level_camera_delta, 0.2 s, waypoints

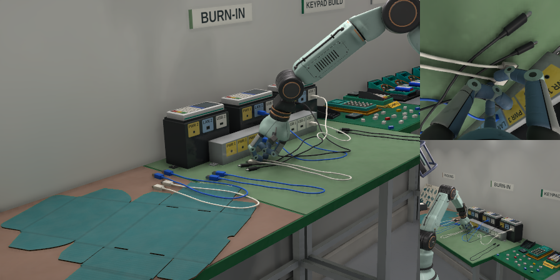R 134 535 1622, -29 94 18, -72 -34 60, 24, tips 0 27 98, 14 8 132, -14 8 133. Base. Camera 1338, -2 27 96, 100 6 0

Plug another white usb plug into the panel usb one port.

R499501501500500500500t500500501i500500500m500500500 B500500500
